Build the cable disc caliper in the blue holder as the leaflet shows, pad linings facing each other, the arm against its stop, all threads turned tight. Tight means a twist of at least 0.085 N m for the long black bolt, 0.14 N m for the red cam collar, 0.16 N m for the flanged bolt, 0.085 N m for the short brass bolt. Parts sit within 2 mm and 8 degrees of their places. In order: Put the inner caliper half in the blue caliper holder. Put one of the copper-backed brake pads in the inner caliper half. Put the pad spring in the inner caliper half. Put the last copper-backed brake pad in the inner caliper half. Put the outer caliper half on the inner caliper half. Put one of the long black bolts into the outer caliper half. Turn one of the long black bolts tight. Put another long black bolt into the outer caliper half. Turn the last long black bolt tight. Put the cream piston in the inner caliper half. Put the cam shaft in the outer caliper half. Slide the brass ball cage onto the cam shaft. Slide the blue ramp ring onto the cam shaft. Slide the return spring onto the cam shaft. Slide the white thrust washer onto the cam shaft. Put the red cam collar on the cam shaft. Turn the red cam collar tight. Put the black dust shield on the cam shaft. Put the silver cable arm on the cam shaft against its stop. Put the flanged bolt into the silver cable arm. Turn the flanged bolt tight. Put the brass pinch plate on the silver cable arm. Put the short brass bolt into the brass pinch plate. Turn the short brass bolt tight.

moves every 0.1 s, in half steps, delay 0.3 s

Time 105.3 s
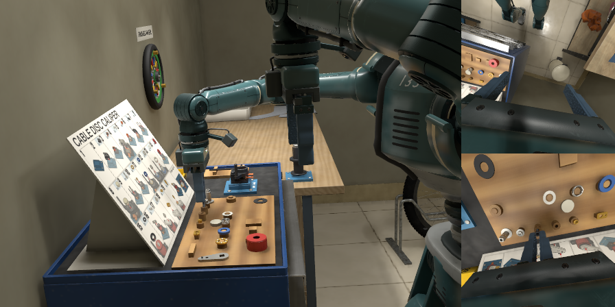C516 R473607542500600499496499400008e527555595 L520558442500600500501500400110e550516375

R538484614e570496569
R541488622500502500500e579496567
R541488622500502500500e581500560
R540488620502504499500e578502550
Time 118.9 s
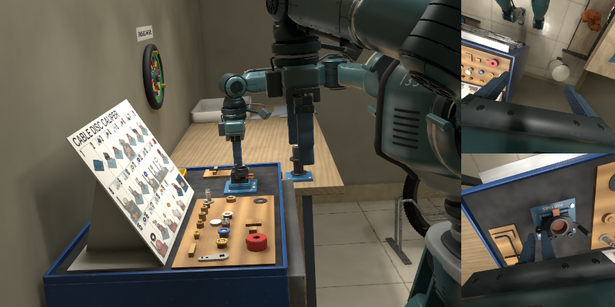C516 R494607600499600500496500400013e567552621 L521558442500600500501500400110e550516375

R509498492
R522500495
R530502496
R536506496
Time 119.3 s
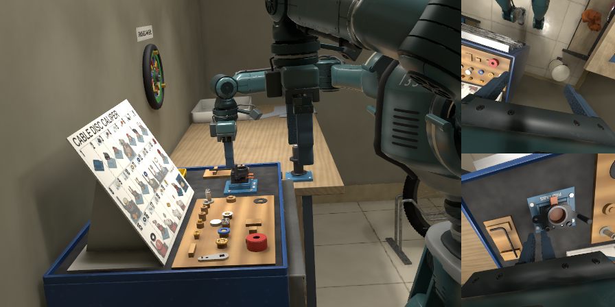C516 R489607599499600500496500400012e562553620 L520558442500600500501500400110e550516375

R528508500
R511506507
R481502508
R461502504
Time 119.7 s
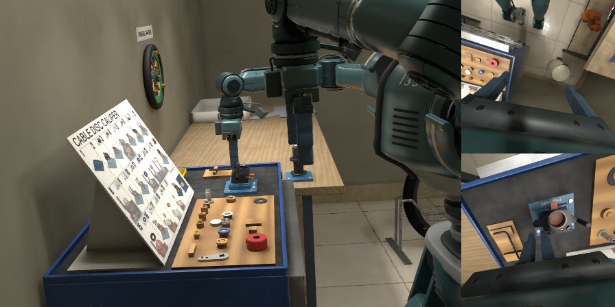C516 R492606599498600500495500400012e566552621 L520558442501600500501500400110e550516375

R471502496
R490500491
R509498492
R522498495
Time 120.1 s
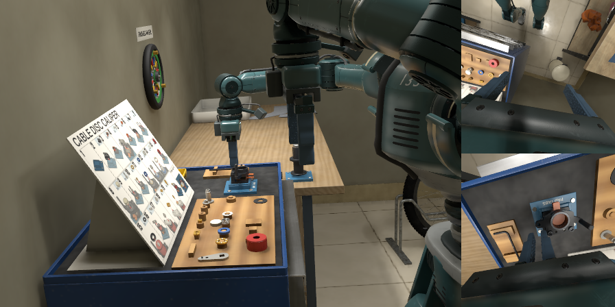C516 R490607600499600500496500400013e564553620 L521558442500600500501500400110e550516375

R532502494
R535504495
R526506500
R512504505
